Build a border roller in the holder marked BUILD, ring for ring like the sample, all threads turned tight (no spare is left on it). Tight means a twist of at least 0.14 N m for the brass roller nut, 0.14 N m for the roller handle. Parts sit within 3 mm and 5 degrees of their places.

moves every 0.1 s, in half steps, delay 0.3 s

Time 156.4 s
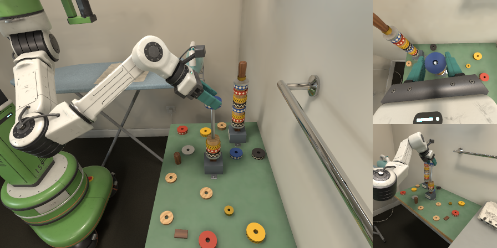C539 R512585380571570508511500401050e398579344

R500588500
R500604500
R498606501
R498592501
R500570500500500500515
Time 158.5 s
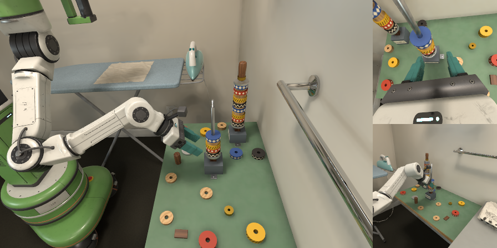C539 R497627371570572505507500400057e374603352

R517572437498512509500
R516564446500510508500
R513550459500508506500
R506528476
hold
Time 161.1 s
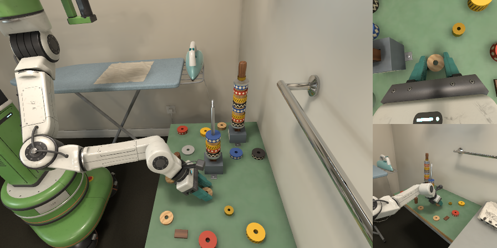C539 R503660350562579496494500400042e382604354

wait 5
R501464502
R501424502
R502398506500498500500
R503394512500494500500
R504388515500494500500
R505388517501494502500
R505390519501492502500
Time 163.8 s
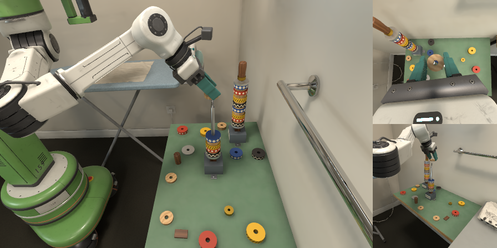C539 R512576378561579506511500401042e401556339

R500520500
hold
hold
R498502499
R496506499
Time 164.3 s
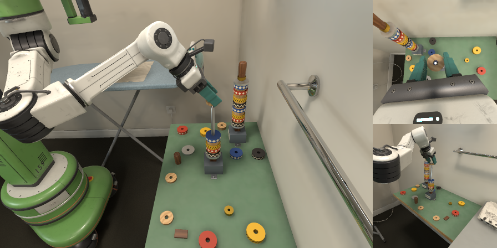C539 R512584380561579507511501401042e402561341

R498516501
R500526500
R500534500
R498542499
R500560500
R500576500
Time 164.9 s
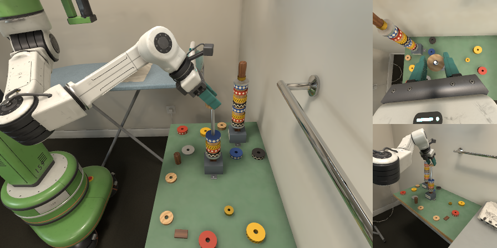C539 R512587380561579508511501401042e401564341

R500588500
R498588501
R498574501
R500554500498500501515
R500528500
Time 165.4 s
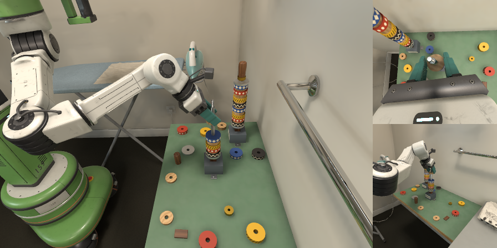C539 R512604379561579507511501401042e398575343

hold
hold
hold
hold
hold
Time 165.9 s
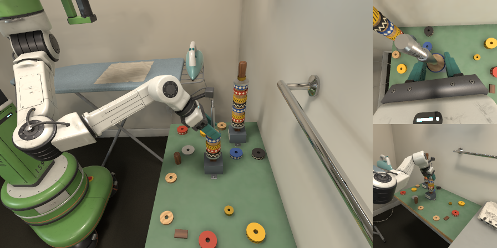C539 R512616380561579507512500401051e397582345

hold
R462496496500500500503e463502488
R423492491e427506477
R398482485e406504475
R396474484502502499500e402498478
R396458479e401490480
R400448476500504500500e403476480
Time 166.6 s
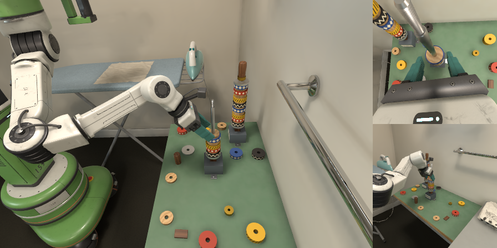C539 R504615379561579507511500401057e390582343

R404440477499504498500e406470485
R417440484499504498500e420470489
R471458508499508498500e486486496
R535482534499510498500
R578506547501508498500
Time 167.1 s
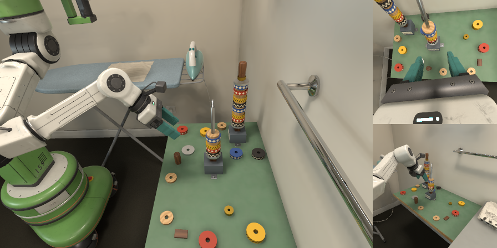C539 R478604373563578505509500400060e364579338

R594520546501508498500
R599528549499508496500
R601528548499506496500
R600528546499506496500
R600530546499506496500
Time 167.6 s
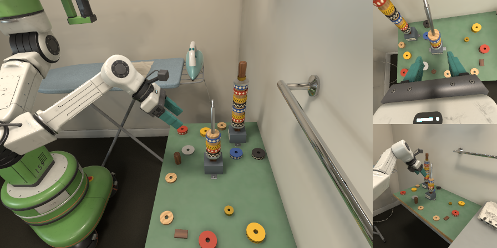C539 R486601381564577501501500400060e377579339

R599534542499508496500
R600540536501508496500
R597550528501508496500
R595558519501508496500
R589568506499510496500
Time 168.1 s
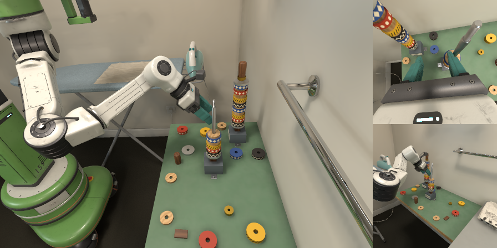C539 R510608392566575497496499400060e404583349

R584576497498510494500
R578582490498510494500
R574584483500510494500
R571586478500510494500
R568584477500510494500
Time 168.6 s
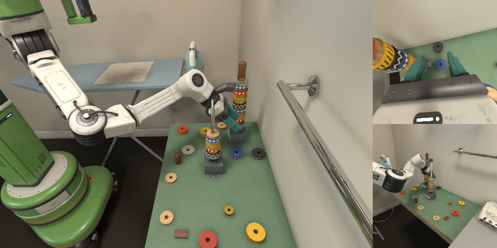C539 R537626397568573491487499401060e421588364

R561574481499510496500
R549560484499508496500
R528536490
hold
hold
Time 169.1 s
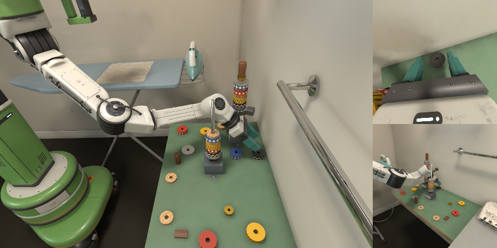C539 R556648392569570485478500402060e433593382

hold
hold
R500514500
R500530500
R500536500
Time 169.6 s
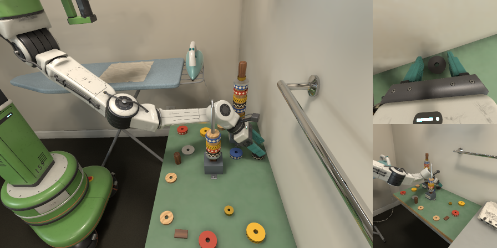C539 R559652391570570483477500403060e436593387

R499528498500500500460
R498516501500500500460
R498508501500500500460
hold
hold
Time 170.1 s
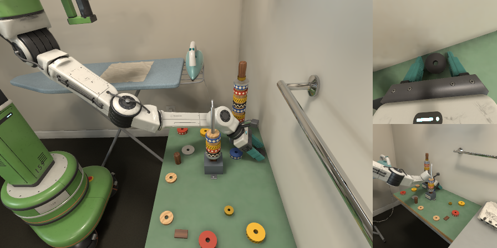C539 R559659391570570483477500403060e437595391

R500498500500500500460
R500498500500500500490
R500498500500500500490
R500500500500500500490
hold
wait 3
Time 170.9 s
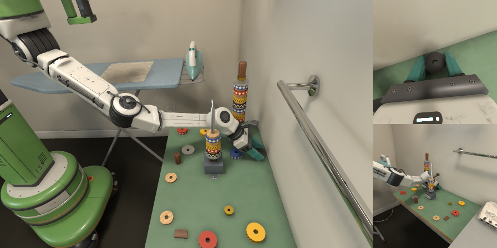C539 R559660391570570483477500403050e437596392

R498460501
R492422502500498500500
R483396507500492500500
R473394514500488500500
R464392519500484500500
R460392520500482500500
R458394520500482500500
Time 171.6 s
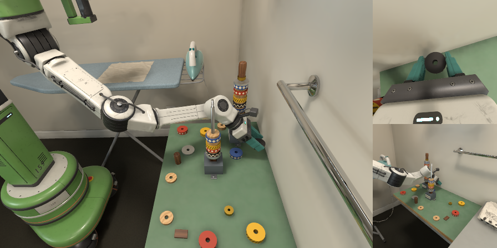C539 R557644392571569486480500402050e434593383

R456394521500482500500
R456392514500482500500
R455392509501482502500e478438446
R454394500501484502500
R454394492500488500500
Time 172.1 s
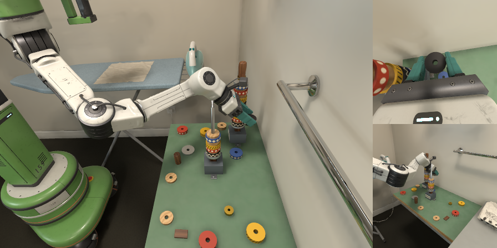C539 R547619397572569495494500400050e426584366

R453396482500490500500
R451400472501492502500
R445412461500492500500
R437428455500494500500
R432452451
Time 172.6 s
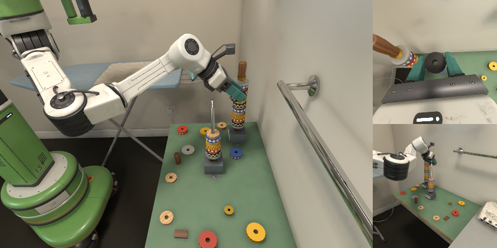C539 R534589395572569505507500400050e419569353

R434474450500498500500
R444500456
R455516467
R474530482501498502500
R490536493
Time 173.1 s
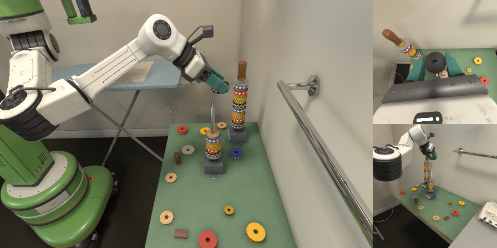C539 R517576383572569507511499401050e404561342

R499538498
R500534500
R500518500
hold
hold
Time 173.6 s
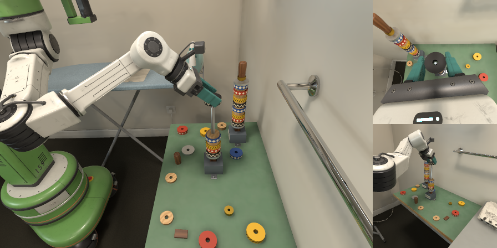C539 R512584380571570508512500401050e396567340

R500502500
R498506501
R498518501
R500530500
R500552500
R500570500
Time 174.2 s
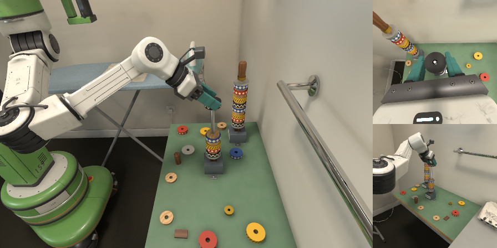C539 R512587380571570508511500401050e396569340

R500584500
R500590500
R498578501
R498556501500500500510
R498530501
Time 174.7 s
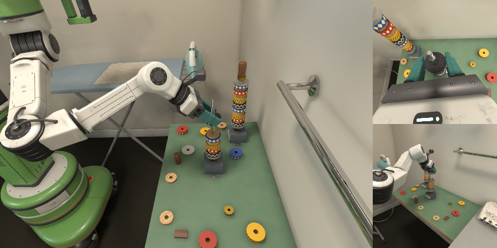C539 R512604380571570508512500401050e393579342

hold
R500500500
hold
hold
hold
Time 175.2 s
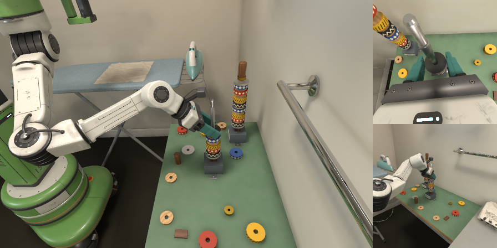C539 R512614380571570508512500401057e391587345

hold
R463496496
R427496492500500500497
R406508485500502500500
R406528485500502500500
R418554482500504500500
R432578480500506500500
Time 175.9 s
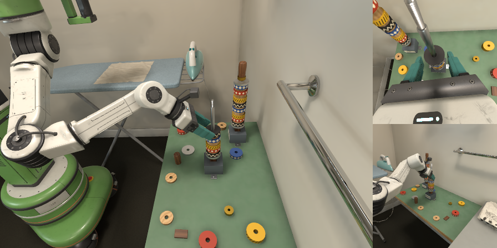C539 R505614379572569508511500401060e384588344

R443590481
R445590480500504500500
R446592480501506502500
R446590480501506502500e435542543
R453578482500506500500
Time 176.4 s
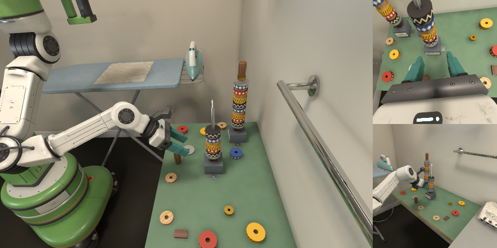C539 R485629374572569505508500400057e361599348

R463562486
R477536494
hold
hold
hold
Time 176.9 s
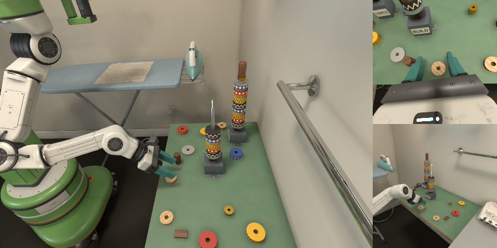C539 R472651369572569502503500400057e345608358

hold
R499516498
R499530498
R498534499
R498528499500502500460
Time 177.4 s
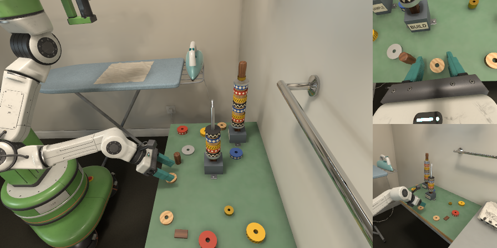C539 R471652369572569502503500400057e344608359

R500518500500502500460e499512513
R500508500500500500460e500508508
hold
R500500500
R501500502500500500460
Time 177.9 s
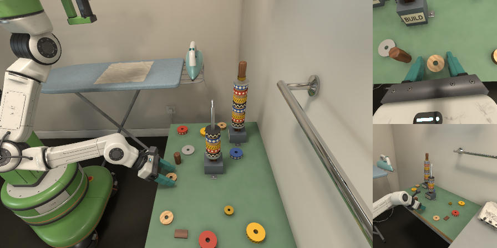C539 R471659369572569502502500400057e344611361

R500500500500500500490
R500500500500500500490
R500500500500500500490
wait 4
R502460501
R505420503e506470469
R513396502500498500500e517460458
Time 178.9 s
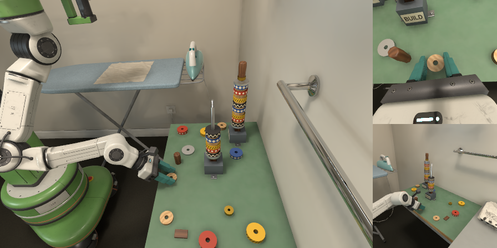C539 R471660369572569502503500400043e344611362

R523392506e531456454
R529390508500496500500e543452453
R534390509e549448453
R536390509500496500500e553442454
R536390509
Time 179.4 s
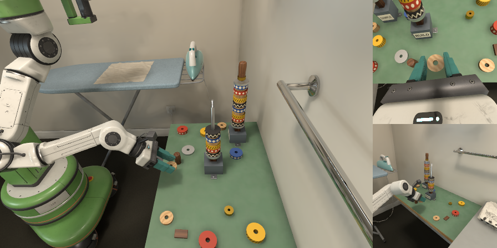C539 R473640369572569502503500400043e347603354

R534390509500496500500
R534390509
R534390511502496499500
R536392511
R540394509500496500500
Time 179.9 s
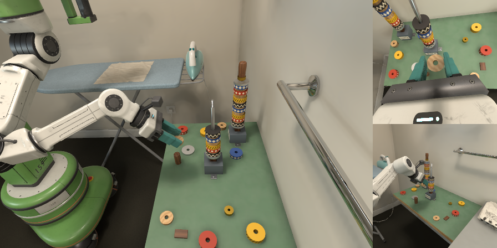C539 R482611372572570505507500400043e361587342

R549400511
R561420516499496498500
R572444519
R578470519
R576492518
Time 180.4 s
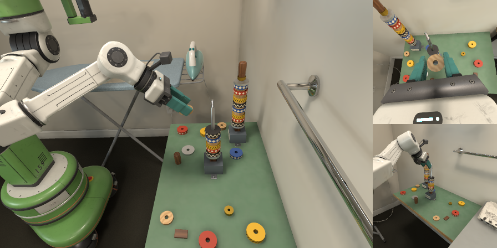C539 R493583374571570507510500400043e377565335

R552514514
R525530507
R509536502
R502534499
R500520500
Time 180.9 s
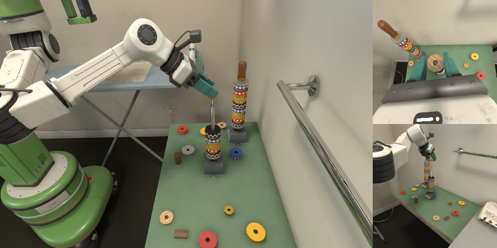C539 R511577379571570508511500401043e395559338

R498508499
hold
hold
hold
R501502502
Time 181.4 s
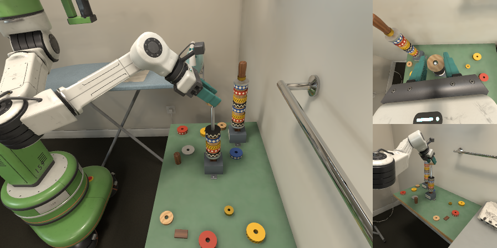C539 R512584379572569508511500401043e395564339

R499506502
R499516502
R498528501
R500540500
R500552500
R500572500
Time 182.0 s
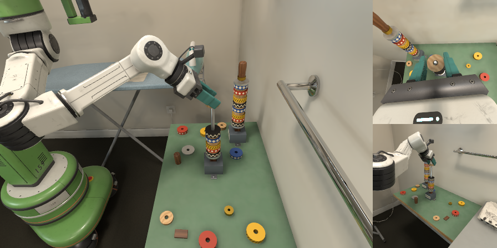C539 R512586380572569508511500401043e395565339

R500588500
R500580500
R498560501500498500515
R498532501
hold
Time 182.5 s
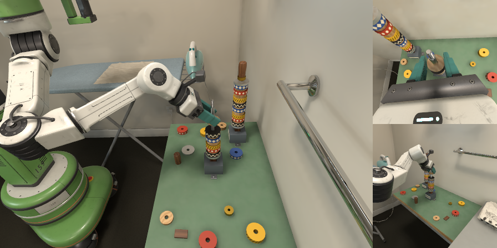C539 R512604380572569508511500401043e393576341

R500500500
hold
hold
hold
hold
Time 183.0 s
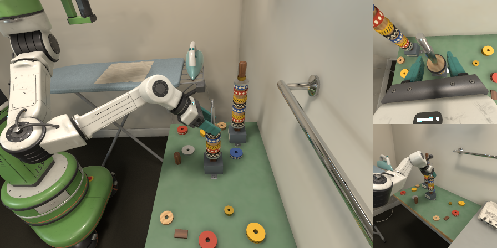C539 R512610380572569508512500401058e391581343

R463496496500502500507
R430496495500500500500
R418508513500494500500
R429526537500488500500e440530502
R457546562500484500500e473542516
R487560580501482502500e507544523
R505566590501480502500
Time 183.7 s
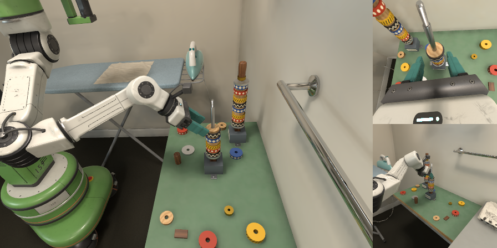C539 R501610380572569509513500401058e381583341

R506566588500478500500
R506566588500478500500
R506566588500480500500
R510564587500480500500e533538534
R516564585500480500500e538536537
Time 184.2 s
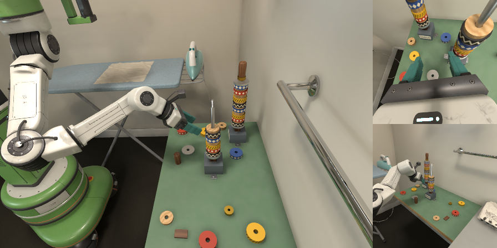C539 R496626400569570521529500404065e381594347

R527566580500482500500e548530538
R537562573500484500500
R544552558500488500500e564498528
R543540542502492499500e560486520
R529522521
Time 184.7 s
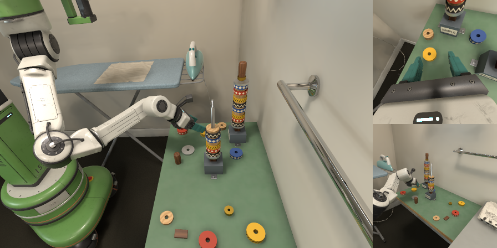C539 R499641421564570532545500411065e392603356

R510506506500498500500
hold
hold
hold
R498516501
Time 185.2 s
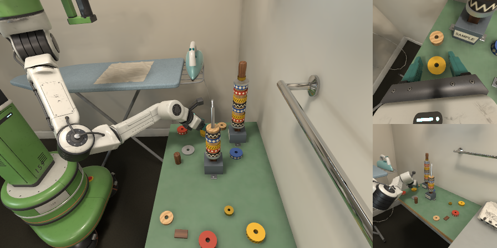C539 R508652432561570538552500415065e404602361

R498530501
R498534501
R498528501499500498460
R498518501499500498460
R500508500500500500460
